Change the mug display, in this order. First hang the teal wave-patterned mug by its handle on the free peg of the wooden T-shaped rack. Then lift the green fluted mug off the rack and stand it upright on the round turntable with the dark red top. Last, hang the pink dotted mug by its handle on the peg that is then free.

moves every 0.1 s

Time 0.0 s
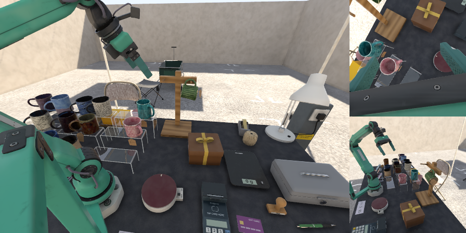C531 R472529376541583537558507419110

R500500500500500500460
R501501502501501501460
R501503506503504502460
R502505510505507504460
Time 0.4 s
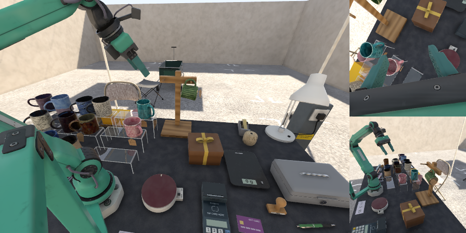C531 R472530377541583537556510417061

R503507514507510506474
R503511520510514509500
R504515529514520512500
R503521537518526516500
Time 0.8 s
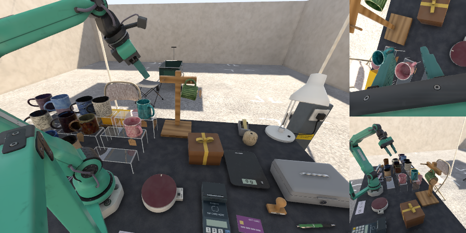C531 R473534385539583541537526411046

R501525544521530520500
R497528548522533523500
R493529550522534525500
R488531549522535527500
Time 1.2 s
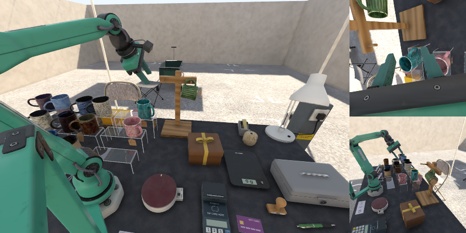C531 R473544402534581548491553416046

R484532548522535528500
R481533547521535529500
R477533546520534530500
R473534543518534531500
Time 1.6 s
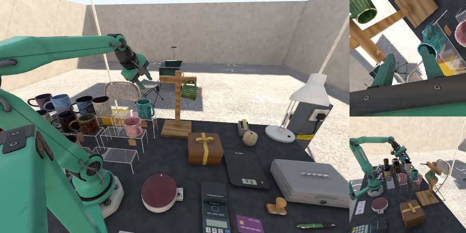C531 R467555418528579555440559445046

R469534541517533532500
R466535538516533533500
R463535536515533534500
R462536533514532534500
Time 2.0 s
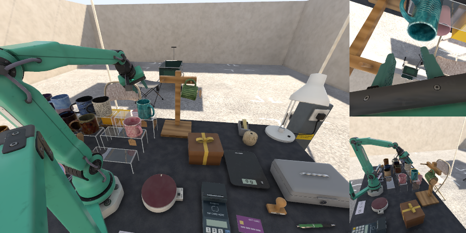C531 R457566429521578560410539481046

R463535529512529532500
R468534525510524528500
R477532520506517520500
R485528516504510512500
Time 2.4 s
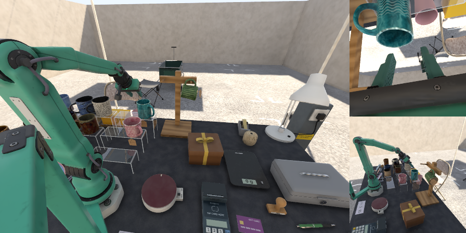C531 R446580439513576564401505515046

R492518510502505506500
hold
hold
hold
hold
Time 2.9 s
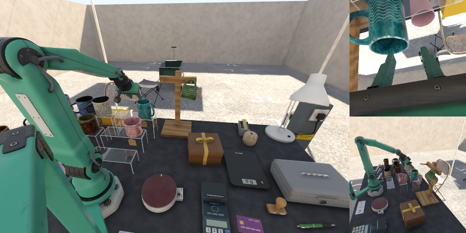C531 R445583441512575565402501518046

R500508504
R501517508
R502524512
R502525512
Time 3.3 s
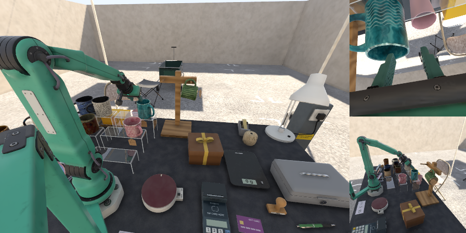C531 R445589444512575565402501518046

R501524512
R501521510
R501514507
hold
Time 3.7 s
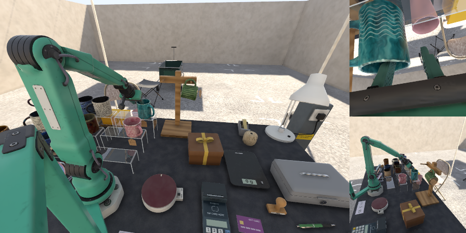C531 R446595447512575565402501518046

R500502501
R500500500500500500460
R500500500500500500460
R500500500500500500460
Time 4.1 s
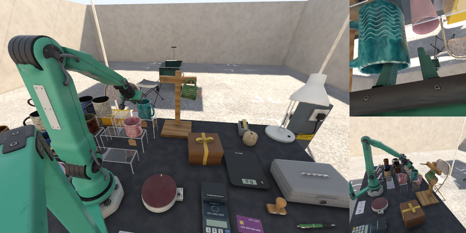C531 R446595447512575565402501518035

R500500500500500500465
hold
hold
hold
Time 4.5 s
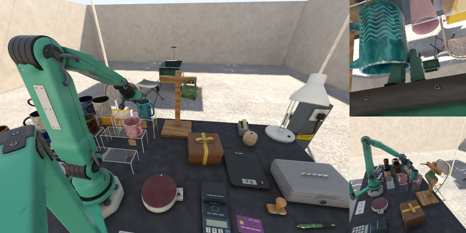C531 R445595447512575565402501518009

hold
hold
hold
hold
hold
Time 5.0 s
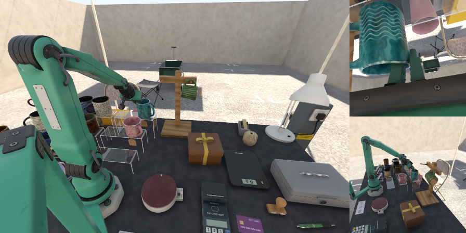C531 R445595447512575565402501518009

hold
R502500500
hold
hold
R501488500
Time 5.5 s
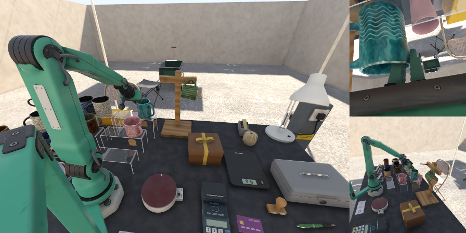C531 R445595447512576564402501518009

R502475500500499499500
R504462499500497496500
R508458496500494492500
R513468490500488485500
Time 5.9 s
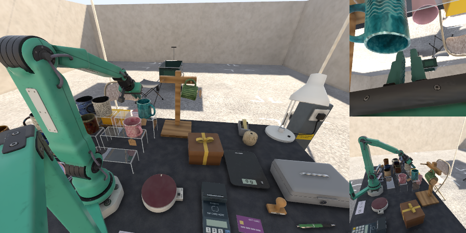C531 R447583447513575565401506513006

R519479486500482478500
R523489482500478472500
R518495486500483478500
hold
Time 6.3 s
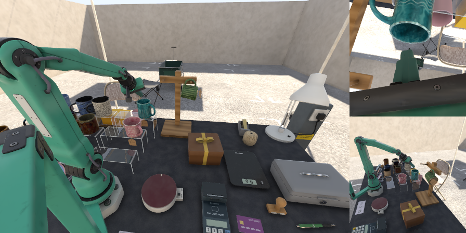C531 R453579442519570569406533491000

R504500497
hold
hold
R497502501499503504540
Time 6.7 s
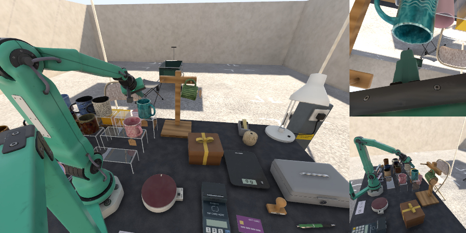C531 R454579441519570569407535491000

R493504503497506508540
R490507504495509512540
R488508504494511514529
R487508504494512515500
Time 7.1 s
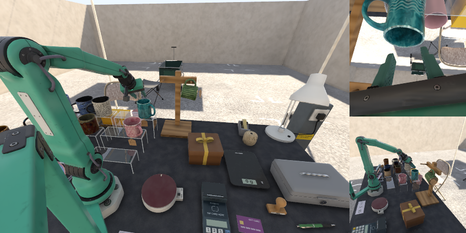C531 R451581442515576563402520499046

R486509504493513515500
R486510504493513514500
R487513504493512513500
R491517506495509509500
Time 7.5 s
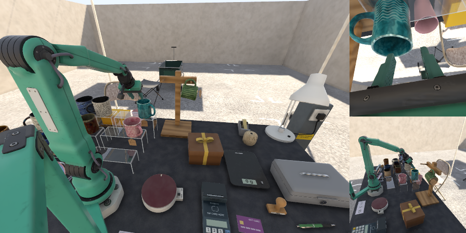C531 R446585444511583554401504513046

R495521508497506506500
R498523509
R499523508
R500523508
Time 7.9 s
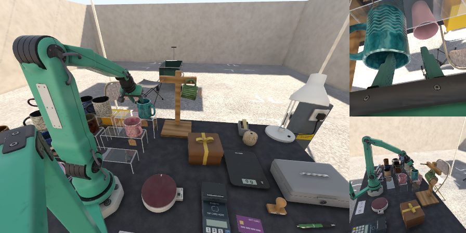C531 R445593447510585552401501517046

R501520507
R501514505
hold
hold
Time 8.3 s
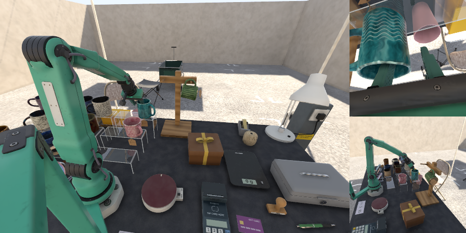C531 R446598448510585552401501517046

R500500500500500500460
R500500500500500500460
R500500500500500500460
hold
R500500500500500500475
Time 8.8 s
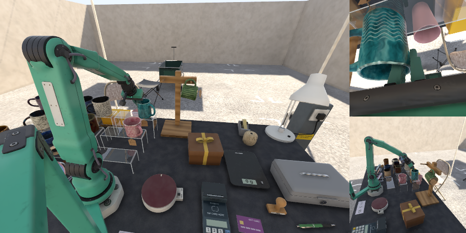C531 R446598448510585552401501517010

hold
hold
hold
hold
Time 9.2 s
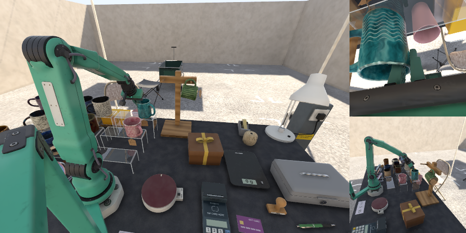C531 R445598448510585552401501517009

hold
hold
hold
hold
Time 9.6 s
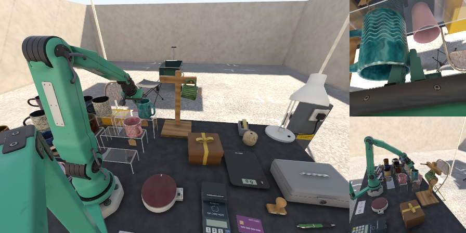C531 R445598448510585552401501517009

R501487500
R502475499
R505461499501497497500
R509458495502492493500
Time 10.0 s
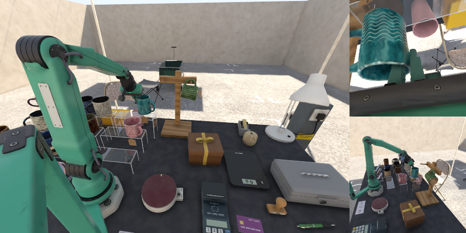C531 R446589448510584553401502515009

R516465491504485486500
R523476486505479479500
R528488482505475474500
R529492479504474470500
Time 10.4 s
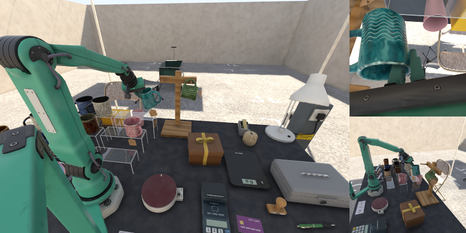C531 R452582444515579559403522495009

R529494477503474468500
R529495476502475467500
R527495475501477466500
R526495474500478465500
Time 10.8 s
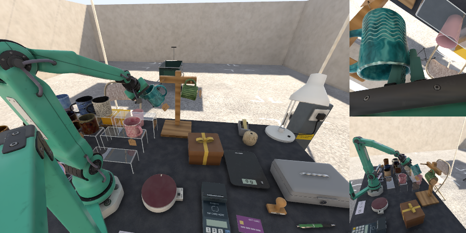C531 R462580435526568569428561467009

R524495473499479464500
R523496474497480463500
R521497478496483465500
R519498485496485468500
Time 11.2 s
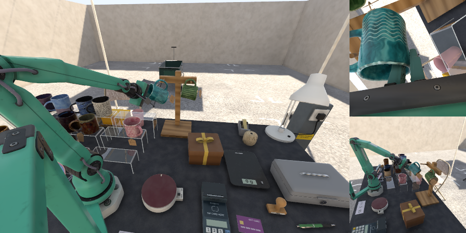C531 R469579427536557574469582452009

R515499498497489477500
R511501510498492485500
R506501512
R503500508
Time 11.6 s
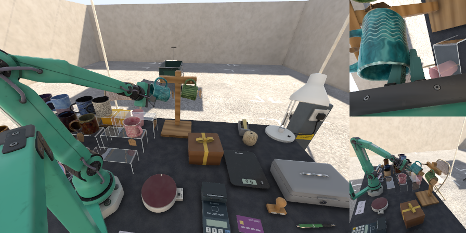C531 R473579429538553576488584447009

hold
hold
R500499500501500499500
hold
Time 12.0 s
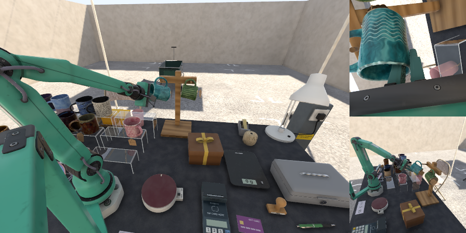C531 R473579430538553576488584448009

hold
hold
hold
R501500506501500499500
R502501513501499499500
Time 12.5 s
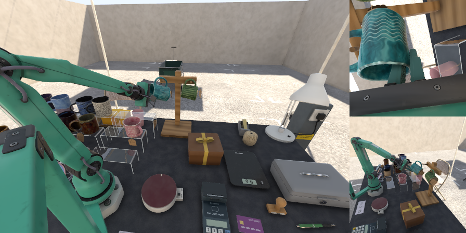C531 R473579430538552576489585448009

R503501518
R503501519501499499500
R503501519501499500500
R503502518501499500500
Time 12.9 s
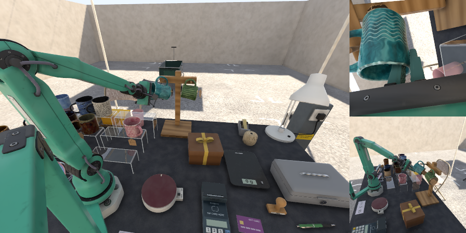C531 R474580437537552577489585448009

R503502518501499499500
R502503516501499499500
R501505512
R501507507
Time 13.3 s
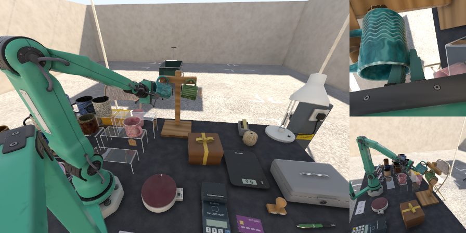C531 R474581442536552578490585448009

R501509503
R500509501
hold
hold
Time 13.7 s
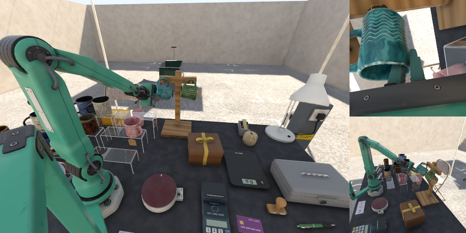C531 R474585443536551578490585448009

hold
R500501499500500500537
hold
hold
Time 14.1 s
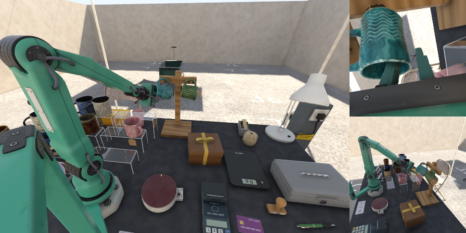C531 R474585443536551578490585448039

hold
hold
hold
R499499499
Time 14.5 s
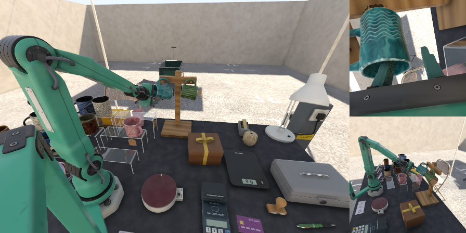C531 R474585443536551578490585449046

R493494491499499500500
R487487482
R483479472500499500500
R486474467501500500500
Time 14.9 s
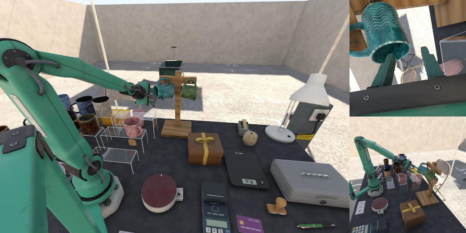C531 R470580436535552578491585448046

R505468466502505499500
R528467471503510499500
R547478489502513500500
R557494509501512500500
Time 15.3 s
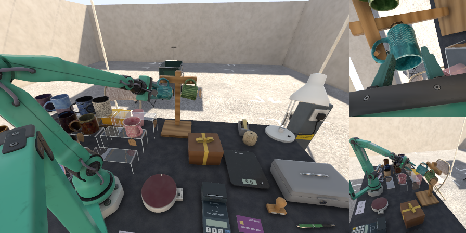C531 R479570429544549575486586452046

R558511525500509501500
R553520532499507501500
R544522529499505501500
R535519523
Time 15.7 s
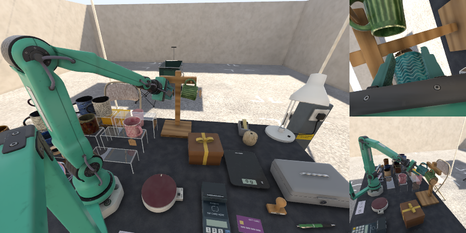C531 R495575438549551571481586452046

R522512514500502499500
hold
hold
R501501500
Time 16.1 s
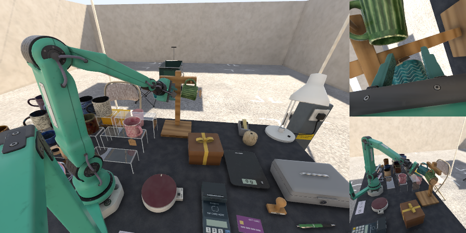C531 R501578441550550570481586453046

hold
hold
hold
hold
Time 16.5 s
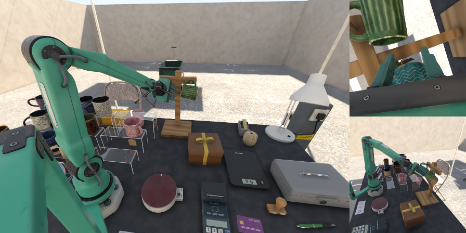C531 R501578441550550570481586452046

hold
hold
hold
hold
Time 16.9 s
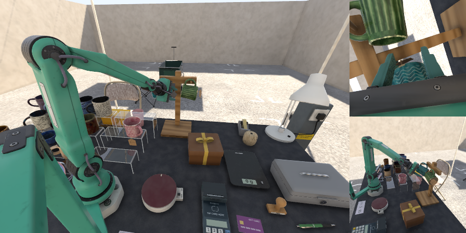C531 R501579441550550570481586452046

hold
hold
hold
hold
